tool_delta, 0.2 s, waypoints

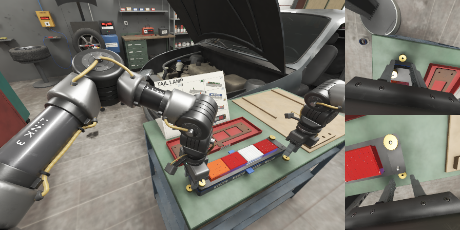R 515 498 418, 0 100 0, 91 0 42, 40. L 64 482 279, 0 100 0, -36 0 93, 40. Base. Camera 556, 0 59 81, 100 0 0

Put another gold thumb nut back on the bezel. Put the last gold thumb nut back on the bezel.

R500500500500500500500 L501500516499500494500 B500500500
